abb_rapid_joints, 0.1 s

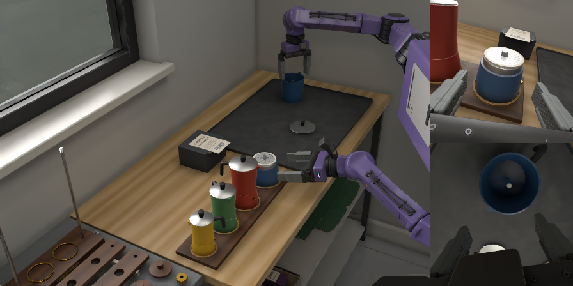R joints 121 99 63 90 -55 -116 97, 386 -610 140, -1 2 -100, -92 -39 0, 94. L joints -2 7 126 113 -63 51 38, 457 -82 74, 91 -34 -22, -35 -94 0, 94. Torso joints 695. Camera 592 1180 940, 5 -85 -52, -100 -3 -5
T_ROB_R: MoveAbsJ [121.2,99.0,62.9,89.8,-55.1,-115.7,97.3], vmax, fine, tool0;
T_ROB_R: g_MoveTo 94.0;
T_ROB_L: MoveAbsJ [-2.3,7.1,126.1,112.5,-63.3,51.5,38.0], vmax, fine, tool0;
T_ROB_L: g_MoveTo 94.0;
Set_torso [695.3];

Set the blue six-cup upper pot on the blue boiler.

T_ROB_R: MoveAbsJ [121.1,99.3,62.3,85.1,-57.6,-113.7,94.8], vmax, fine, tool0;
T_ROB_L: MoveAbsJ [-2.3,7.2,126.2,112.6,-63.2,51.4,38.1], vmax, fine, tool0;
